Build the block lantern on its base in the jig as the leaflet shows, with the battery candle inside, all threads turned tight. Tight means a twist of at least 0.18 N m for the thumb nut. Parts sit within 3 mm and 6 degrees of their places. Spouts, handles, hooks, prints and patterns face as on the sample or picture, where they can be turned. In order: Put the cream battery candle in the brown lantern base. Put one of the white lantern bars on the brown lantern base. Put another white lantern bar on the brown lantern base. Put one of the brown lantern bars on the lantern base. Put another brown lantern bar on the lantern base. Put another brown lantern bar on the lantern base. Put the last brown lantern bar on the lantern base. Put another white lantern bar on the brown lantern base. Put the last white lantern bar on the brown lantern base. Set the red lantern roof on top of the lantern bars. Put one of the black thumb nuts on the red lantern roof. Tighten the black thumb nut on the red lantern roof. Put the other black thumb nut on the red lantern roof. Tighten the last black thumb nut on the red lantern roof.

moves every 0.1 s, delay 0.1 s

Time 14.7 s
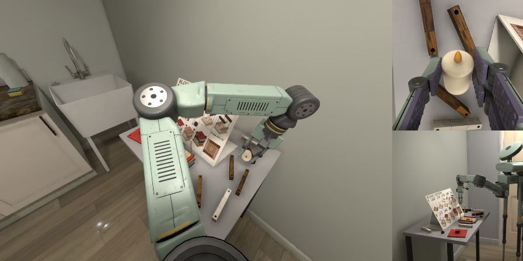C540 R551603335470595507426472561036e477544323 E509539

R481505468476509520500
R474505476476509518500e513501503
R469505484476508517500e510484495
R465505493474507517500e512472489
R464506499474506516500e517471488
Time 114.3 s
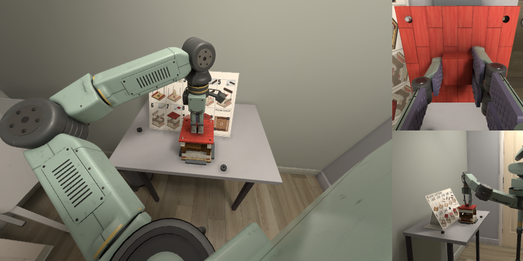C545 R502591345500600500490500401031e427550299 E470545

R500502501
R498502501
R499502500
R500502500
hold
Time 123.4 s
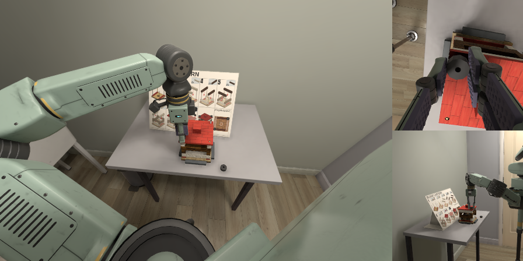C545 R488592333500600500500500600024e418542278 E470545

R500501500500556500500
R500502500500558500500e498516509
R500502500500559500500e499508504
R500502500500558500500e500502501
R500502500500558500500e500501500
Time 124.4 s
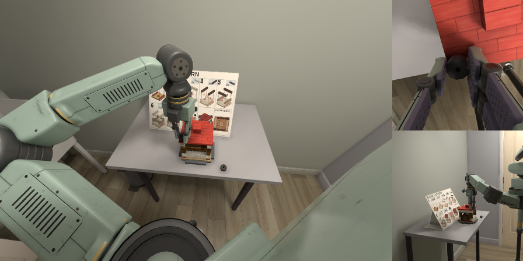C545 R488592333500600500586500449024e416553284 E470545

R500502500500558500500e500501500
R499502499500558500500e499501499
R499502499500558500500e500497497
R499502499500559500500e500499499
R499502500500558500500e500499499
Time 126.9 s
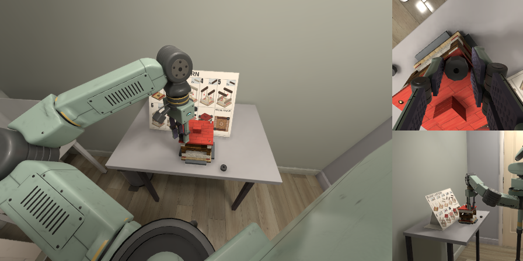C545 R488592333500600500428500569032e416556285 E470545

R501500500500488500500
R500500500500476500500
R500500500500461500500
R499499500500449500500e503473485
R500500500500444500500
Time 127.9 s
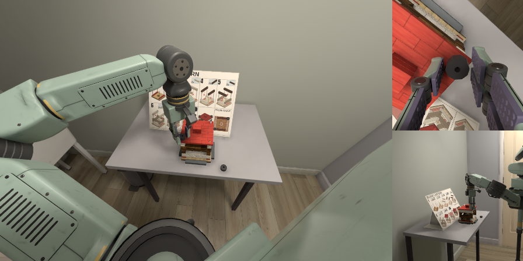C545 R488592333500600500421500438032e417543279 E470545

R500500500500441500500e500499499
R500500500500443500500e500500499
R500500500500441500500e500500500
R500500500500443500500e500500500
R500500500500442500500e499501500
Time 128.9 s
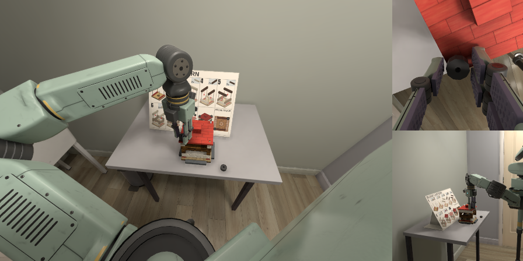C545 R488592333500600500592500460032e417544279 E470545

R500500500500443500500e500500501
R500500500500443500500e500501501
R500500500499443500500e500501501
R500500500499442500500e499501500
R500500500500442500500e501496498
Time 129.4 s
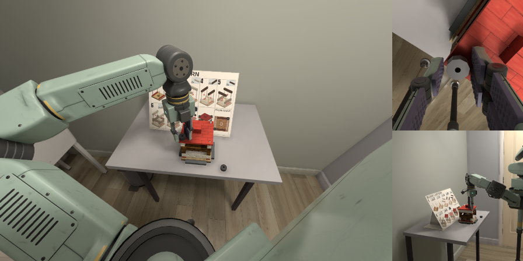C545 R488592333500600500582500558032e417544279 E470545

R500500500500443500500e500499499
R500500500500443500500e501497498
R500500500500444500500e500498499
R500500500500453500500e502493497
R500499500500467500500
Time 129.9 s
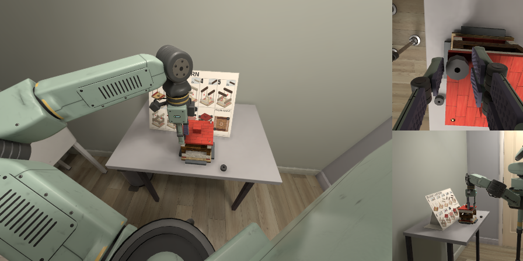C545 R488592333500600500495500600032e417543278 E470545

R500500500500481500500
hold
hold
R500500500
R500500500500500500487
hold
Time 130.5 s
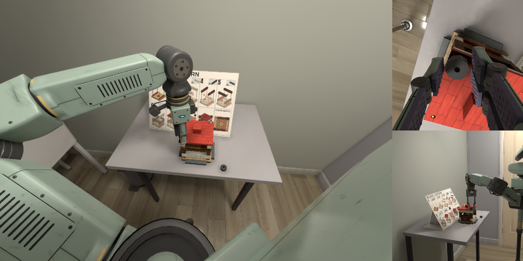C545 R488592333500600500472500596032e418540277 E470545

hold
hold
hold
hold
hold
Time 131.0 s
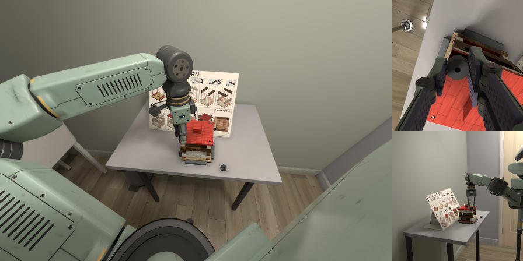C545 R488592333500600500472500596024e418539277 E470545

R500500500500500500492
R500500500500502500500
R500500500500512500500
R500500500500524500500e496515508
R500500500500539500500
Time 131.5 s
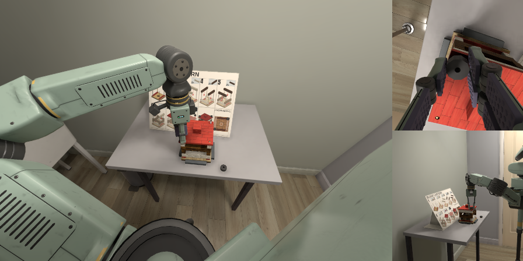C545 R488592333500600500483500599024e418540277 E470545

R500500500500550500500
R500500500500557500500
R500500500500557500500e498516509
R500500500500558500500e499509505
R500500500500557500500e500503502
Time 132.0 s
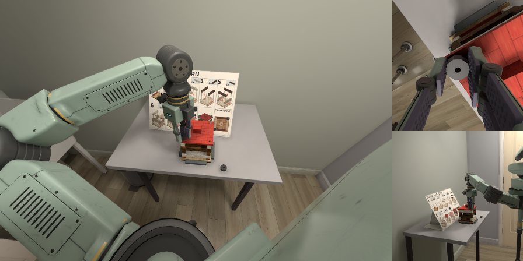C545 R488592333500600500568500573024e416551283 E470545

R500500500500557500500e499500499
R500500500500558500500e499502500
R500500500500558500500e499500499
R500500500500557500500e499502500
R500500500500558500500e499501500
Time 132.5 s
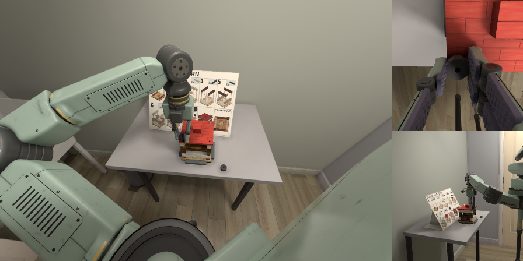C545 R488592333500600500598500481024e416552284 E470545

R499500500500559499500e499501499
R499500500500558499500e499499498
R500500500500557500500e500498499
R500500500500557500500e500497498
R500500500500557500500e499502500
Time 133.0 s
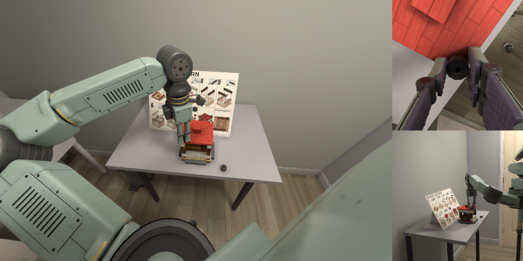C545 R488592333500600500533500406024e416552284 E470545

R499500500500558499500e499500498
R499500500500559499500e500502501
R499500500500558500500e500500500
R500500500500557500500e500500500
R500500500500558500500e500502501
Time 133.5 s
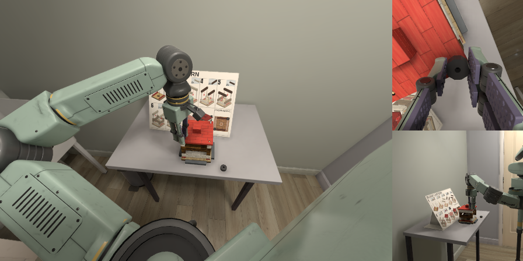C545 R488592333500600500436500423024e416552283 E470545

R499500500500558500500e500500500
R499500500500557500500e500502501
R499500500500558500500e500500500
R500500501500558500500e500499500
R500500501500555500500e500501501
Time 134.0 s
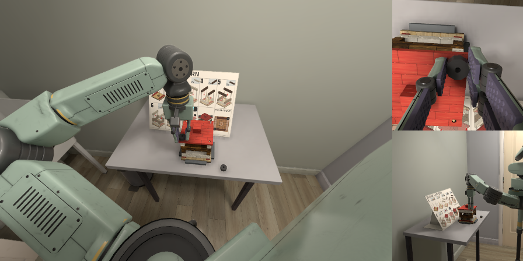C545 R488592333500600500401500515024e416553284 E470545

R500500501500546500500
R499500500500533500500
R500500500500518500500
R500500500500507500500
hold
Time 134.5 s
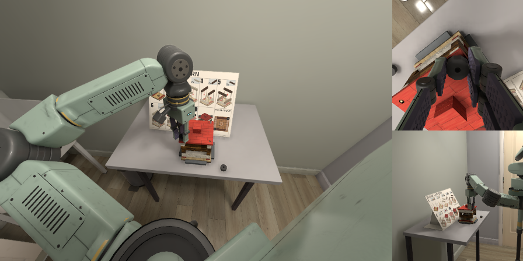C545 R488592333500600500428500569024e416556286 E470545

hold
R500500500500500500510
R500500500500500500508
hold
R499500501
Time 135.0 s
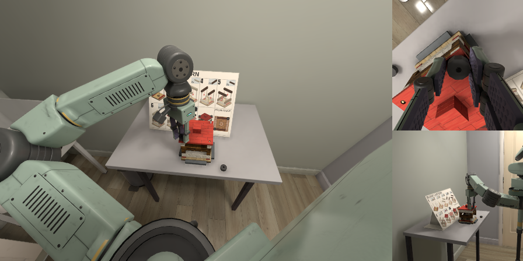C545 R488592333500600500428499569032e416556286 E470545

R499500501499498499500
R500500500499489500500
R500500500500476500500e500486492
R501500500500461500500
R500500500500450500500
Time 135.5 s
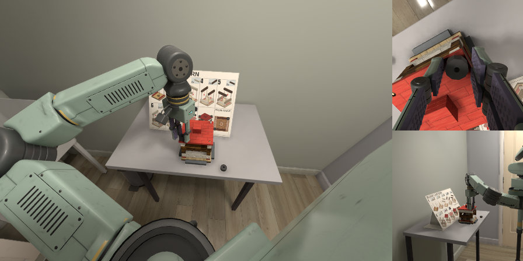C545 R488592333500600500414500551032e416554285 E470545

R500500500500444500500e504471484
R500499500500441500500e503478487
R500499500500442500500e501491494
R500500500500443500500e500501500
R500500500500442500500e499502500
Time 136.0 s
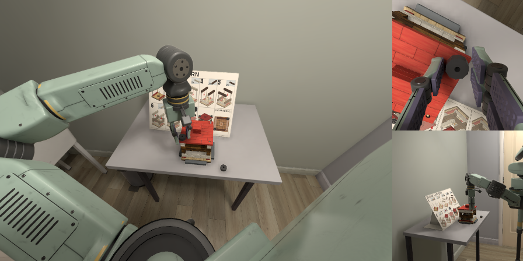C545 R488592333500600499415500447032e417544279 E470545

R500500500500442500500e499502500
R500500500500443500500e499501500
R500500500500442500500e500501500
R500500500500443500500e501497498
R500500500500443500500e500499499
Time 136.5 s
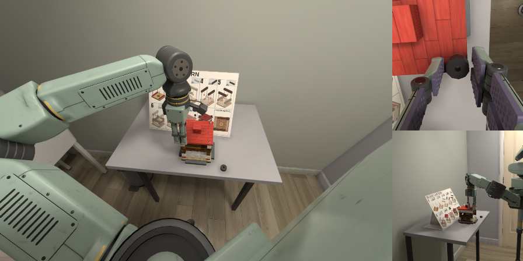C545 R488592333500600500492500400032e417544279 E470545

R500500500500442500500e499502501
R500500500500443500500e501499500
R500500500500443500500e500500500
R500499500500443500500e500503502
R500500500500442500500e501499500
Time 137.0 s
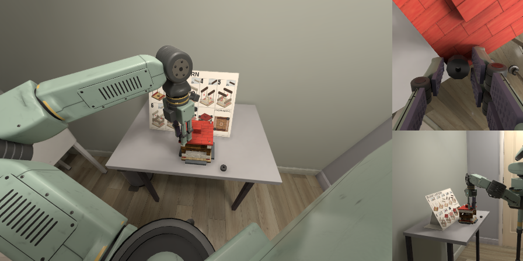C545 R488592333500600500581500441032e417544279 E470545

R500500500499442500500e501499500
R500500499499442500500e501496498
R500500500500442500500e500499499
R499500500500442500500e499502500
R500500500500442500500e500500500
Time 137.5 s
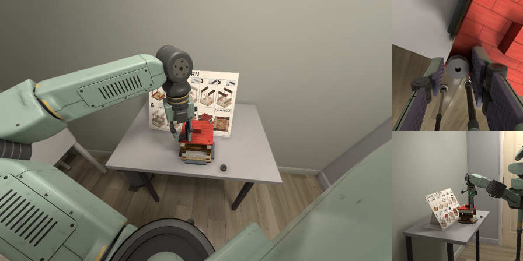C545 R488592333500600500592500539032e417543278 E470545

R500500500500443500500e501499500
R500500500500443501500e500503503
R500499500500442500500e501496498
R500500500500444500500e501496499
R500500500499453500500e501495498
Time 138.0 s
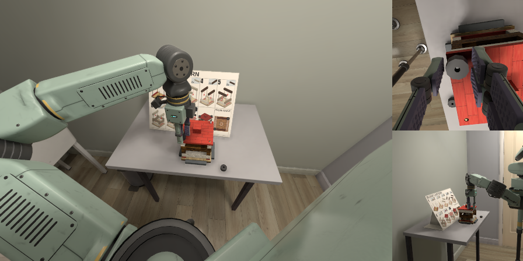C545 R488592333500600500505500600032e417542278 E470545

R500500500499466500500
R500500500500482500500
hold
R500500500500499500500
hold
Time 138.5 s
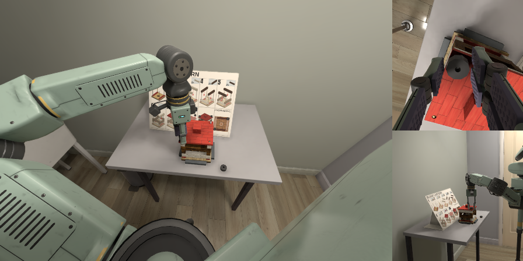C545 R488592333500600500473500596032e418540277 E470545

hold
R500500500500500500487
hold
hold
hold
hold
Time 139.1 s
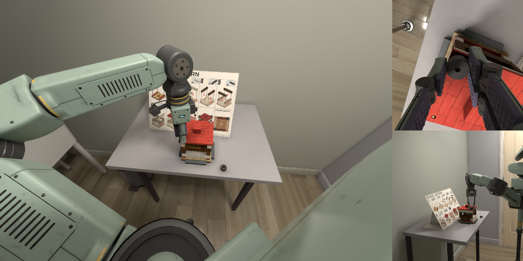C545 R488592333500600500472500596025e418540277 E470545

hold
R500500500500501500491
hold
R500500500500502500500
R500500500500511500500
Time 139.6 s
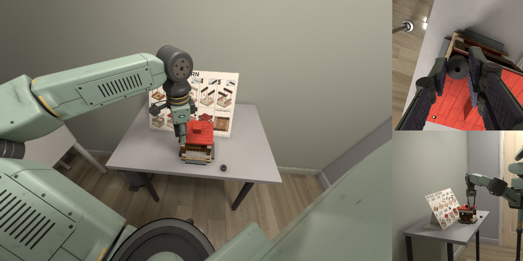C545 R488592333500600500473500596024e418540277 E470545

R500500500500524500500e496515508
R500500500500539500500
R500500500500550500500
R500500500500556499500
R500500500500558499500e497517508
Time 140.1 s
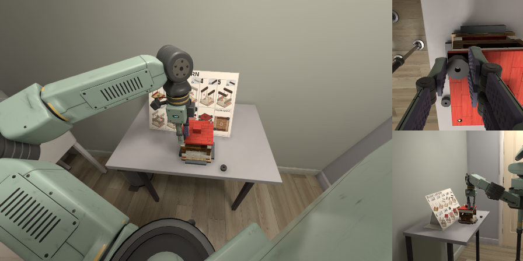C545 R488592333500600500523500597024e416548281 E470545

R500500500500557499500e499509504
R500500500500558500500e499503501
R500500500500558499500e500497497
R500500500500558499500e499499498
R500500500500557499500e499501499
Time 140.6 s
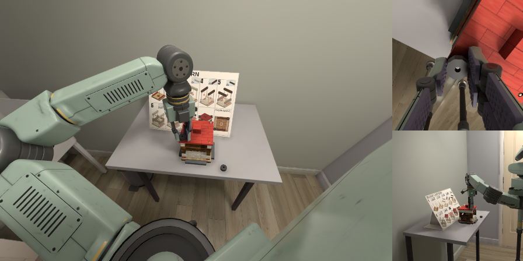C545 R488592333500600500596500529024e416552283 E470545

R500500500500557499500e499501499
R500500500500558499500e499503500
R500500500500558499500e499501499
R500500500500558499500e499503500
R499500500500558499500e499503500
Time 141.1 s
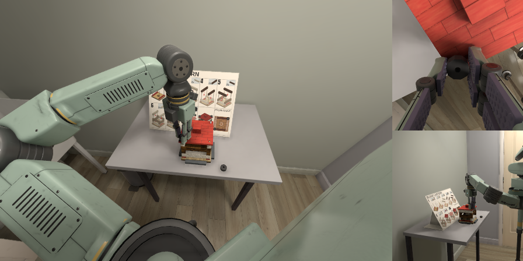C545 R488592333500600500575500434024e416552284 E470545

R499500500500558499500e500501500
R499500500500559500500e499503501
R500500500500558500500e500499500
R500500500500558500500e501495498
R499500500500558500500e500499499
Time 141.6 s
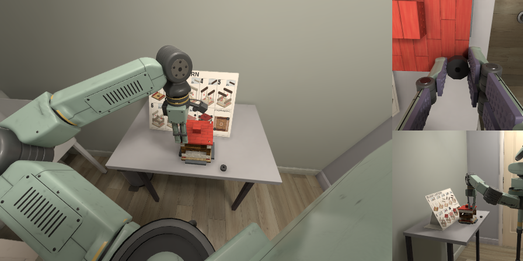C545 R488592333500600500473500404024e416552283 E470545

R499500500500559500500e501499500
R499500500500557500500e500501501
R500500501500558500500e501499501
R500500501500558500500e501499501
R499500501500558500500e500502501
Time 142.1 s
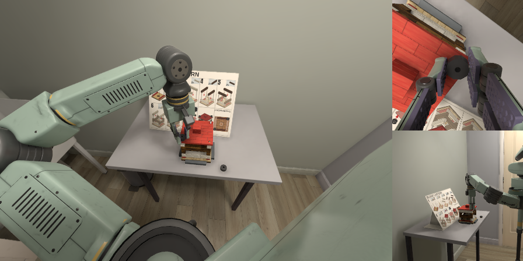C545 R488592333500600500407500464024e416552283 E470545

R499500501500558500500e500500500
R499501501500556500500e500505503
R500501501500546500500
R500500501500534500500
R500500501500518500500
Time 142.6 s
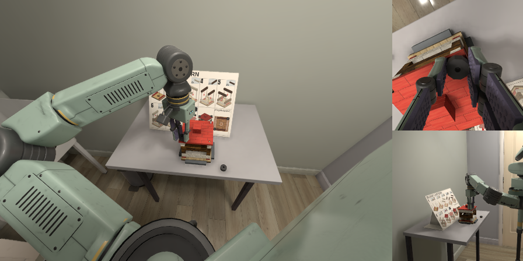C545 R488592333500600500418500557024e416554285 E470545

hold
R500500500500501500500
hold
hold
R500500501500500500510
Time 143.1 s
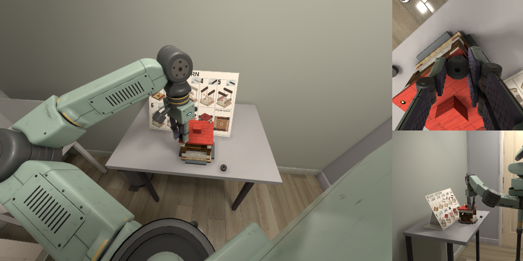C545 R488592333500600500428500570024e416557286 E470545

R500500501500500500508
hold
hold
R500500499500497500500
R500500500500487500500
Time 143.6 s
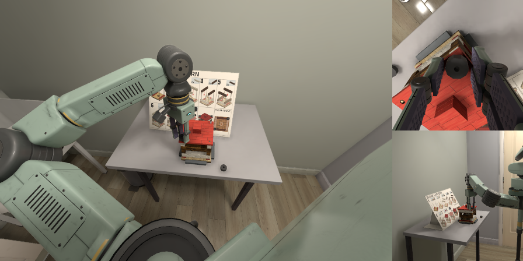C545 R488592333500600500428500570032e416557286 E470545

R500500500500474500500
R500500500500459500500e501478488
R500500499500449500500
R499500500500442500500
R500500500500442500500e503481489
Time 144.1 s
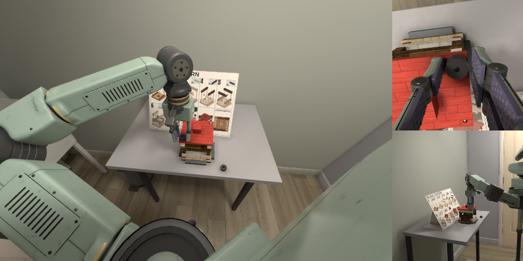C545 R488593333500600500401500513032e416549282 E470545

R500500500500441500500e502491494
R501500500500442500500e500499499
R500500500500443500500e499501500
R500499500500443500500e500497498
R500500500500441500500e500499498
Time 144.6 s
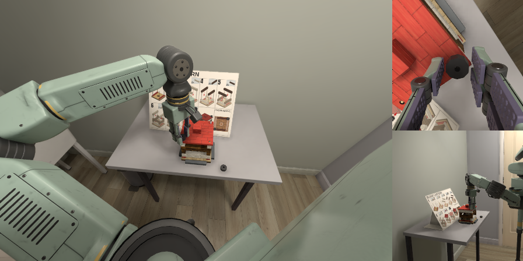C545 R488593333500600500438500422032e417544279 E470545

R500500500500441500500e499502500
R500500500500441500500e500499499
R500500500500442500500e500500500
R500500500500442500500e499503501
R500500500500442500500e500499499
